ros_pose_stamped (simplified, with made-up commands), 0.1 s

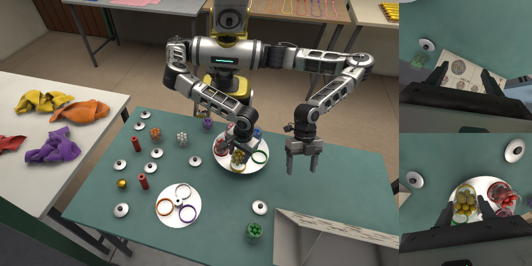R 462 104 123, 0 0 -100, -53 -85 0, 55. L 492 329 132, 48 14 -87, -28 96 0, 77. Base. Camera 967 53 832, -64 -13 -76, -18 98 -2
right_pose: {position: {x: 0.4619, y: 0.1044, z: 0.1232}, orientation: {x: 0.962, y: -0.273, z: 0.000, w: 0.001}}
right_gripper: {position: 0.0548}
left_pose: {position: {x: 0.4917, y: 0.3295, z: 0.1322}, orientation: {x: -0.135, y: 0.957, z: 0.036, w: 0.255}}
left_gripper: {position: 0.0765}
base: {forward: 0.0000, left: 0.0000, turn_left: 0.000}

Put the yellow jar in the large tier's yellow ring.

right_pose: {position: {x: 0.4544, y: 0.1102, z: 0.1167}, orientation: {x: 0.962, y: -0.273, z: -0.001, w: 0.000}}
right_gripper: {position: 0.0489}
left_pose: {position: {x: 0.4882, y: 0.3413, z: 0.1333}, orientation: {x: -0.135, y: 0.957, z: 0.038, w: 0.255}}
base: {forward: -0.0002, left: 0.0000, turn_left: 0.000}
